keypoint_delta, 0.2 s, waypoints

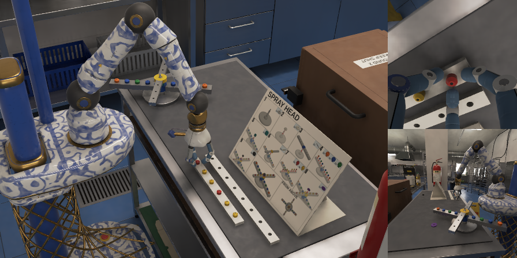R 11 1171 1334, 0 100 0, 57 0 82, 27, tips 0 -22 147, 19 11 147, -18 11 146. Base. Camera 1206, 0 61 79, 100 0 0

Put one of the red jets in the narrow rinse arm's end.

R499500500508499509496499491t500505500i496497500m504497500 B500500500
